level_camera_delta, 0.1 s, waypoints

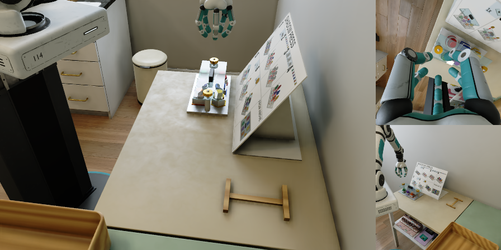R 89 448 1081, 0 100 0, -61 0 -79, 50, tips 0 -33 146, 31 -10 147, 20 26 147, -20 27 147, -31 -10 147. Base. Camera 1418, -1 62 78, 100 1 0

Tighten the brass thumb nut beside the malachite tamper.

done
